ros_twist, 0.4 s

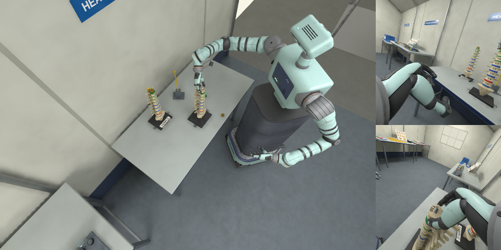R 529 -135 1074, -31 33 -89, 72 69 1, 19, tips 12 17 104, 12 58 105, 6 38 53. L 296 269 873, 37 -85 -39, -93 -31 -20, 34, tips 13 -7 93, 13 -72 93, 5 -37 62. Base. Camera 771 593 2056, -8 -46 -89, -97 24 -4

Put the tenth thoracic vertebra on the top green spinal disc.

right_twist: {linear: {x: 0.000, y: -0.001, z: -0.022}, angular: {x: 0.08, y: 0.08, z: 0.00}}
right_gripper: {position: 0.004}
right_thumb: {thumb_x: 0.000, thumb_y: 0.000, thumb_z: 0.000}
right_index: {index_x: 0.000, index_y: 0.000, index_z: 0.000}
right_middle: {middle_x: 0.000, middle_y: 0.000, middle_z: 0.000}
left_twist: {linear: {x: 0.000, y: 0.000, z: 0.000}, angular: {x: 0.00, y: 0.00, z: 0.00}}
left_gripper: {position: 0.034}
left_thumb: {thumb_x: 0.000, thumb_y: 0.000, thumb_z: 0.000}
left_index: {index_x: 0.000, index_y: 0.000, index_z: 0.000}
left_middle: {middle_x: 0.000, middle_y: 0.000, middle_z: 0.000}
cmd_vel: {linear: {x: 0.000, y: 0.000}, angular: {z: 0.000}}
